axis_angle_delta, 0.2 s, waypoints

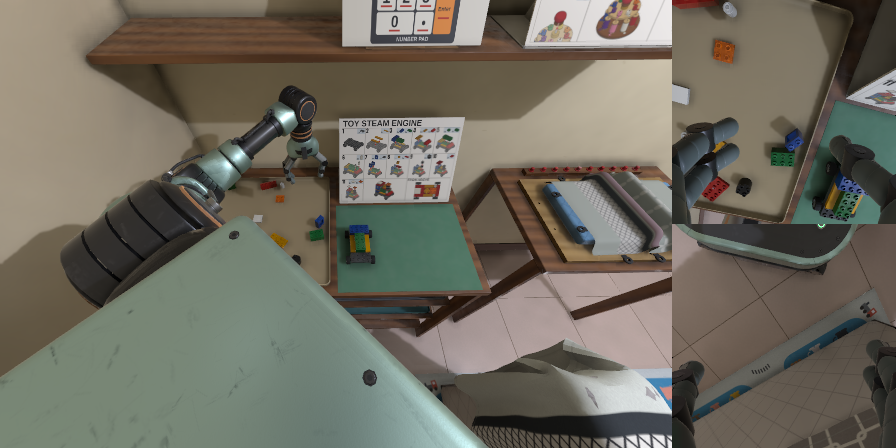R 103 -330 557, 0 0 -100, 97 26 0, 126, tips 0 -75 146, 12 74 147, -12 74 147. L 450 516 983, -1 1 -100, 83 -56 -1, 73, tips 0 46 145, 12 -44 146, -12 -45 146. Base. Head 44 56. Camera 103 51 1554, 40 39 -83, 69 -72 0

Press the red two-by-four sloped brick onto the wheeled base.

right position: 0.0 0.0 0.0; rotation: 0.55 0.19 0.82 0.6; thumb: 0.0 0.0 0.0; index: 0.0 0.0 0.0
left position: -2.0 12.3 0.2; rotation: 0.03 -0.06 1.00 3.0; gripper: 7.4; thumb: 0.0 0.1 0.0; index: 0.0 -0.1 0.0; middle: 0.0 -0.1 0.0
base: 0.0 0.0 0.0
head: -0.1 0.0
